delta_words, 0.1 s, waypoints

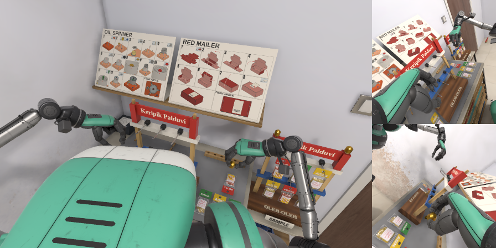R 195 549 503, -28 94 17, -91 -32 27, 16, tips 15 32 124, 23 61 125, 6 63 125, -10 43 56, -22 42 51. L -234 456 504, 24 97 0, -80 20 -57, 26, tips 15 -27 124, 23 -67 126, 7 -67 126, -10 -40 66, -21 -39 59. Base. Camera 841, 2 59 81, 100 -3 0

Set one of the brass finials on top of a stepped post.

R left 18 up 51 near 3 tipnear 3 cw 3 tipright 2 close 15t501510497i500496499m500494498r500500500l500500500 L right 0 tipaway 0t500500500m500500500r500500499l500500500 B500500500
